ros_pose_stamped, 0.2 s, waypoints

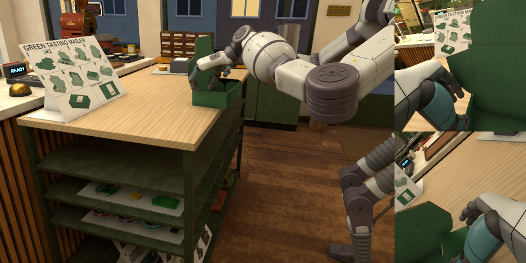R 783 -101 935, 19 86 -47, 82 -40 -40, 92, tips 21 2 153, 30 114 155, 6 115 155. L 778 173 955, 27 -29 -92, -86 -50 -9, 37, tips 21 -29 153, 30 -87 155, 6 -87 155. Base. Camera 469 1294 1240, 26 -88 -39, -96 -29 1
right_pose: {position: {x: 0.7834, y: -0.1013, z: 0.9347}, orientation: {x: -0.776, y: -0.366, z: -0.313, w: 0.408}}
right_gripper: {position: 0.0919}
right_thumb: {thumb_x: 0.0207, thumb_y: 0.0021, thumb_z: 0.1533}
right_index: {index_x: 0.0298, index_y: 0.1142, index_z: 0.1547}
right_middle: {middle_x: 0.0060, middle_y: 0.1146, middle_z: 0.1548}
left_pose: {position: {x: 0.7779, y: 0.1726, z: 0.9551}, orientation: {x: 0.844, y: -0.499, z: 0.191, w: 0.057}}
left_gripper: {position: 0.0375}
left_thumb: {thumb_x: 0.0208, thumb_y: -0.0291, thumb_z: 0.1531}
left_index: {index_x: 0.0296, index_y: -0.0870, index_z: 0.1545}
left_middle: {middle_x: 0.0061, middle_y: -0.0869, middle_z: 0.1548}
base: {forward: 0.0000, left: 0.0000, turn_left: 0.000}

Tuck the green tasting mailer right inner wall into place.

right_pose: {position: {x: 0.7836, y: -0.1059, z: 0.9308}, orientation: {x: -0.801, y: -0.305, z: -0.327, w: 0.398}}
right_gripper: {position: 0.0925}
right_thumb: {thumb_x: 0.0212, thumb_y: 0.0020, thumb_z: 0.1538}
right_index: {index_x: 0.0297, index_y: 0.1143, index_z: 0.1546}
right_middle: {middle_x: 0.0061, middle_y: 0.1150, middle_z: 0.1550}
left_pose: {position: {x: 0.7789, y: 0.1730, z: 0.9412}, orientation: {x: 0.844, y: -0.499, z: 0.190, w: 0.050}}
left_gripper: {position: 0.0425}
left_thumb: {thumb_x: 0.0139, thumb_y: -0.0246, thumb_z: 0.1540}
left_index: {index_x: 0.0296, index_y: -0.0875, index_z: 0.1546}
base: {forward: -0.0001, left: 0.0001, turn_left: 0.000}
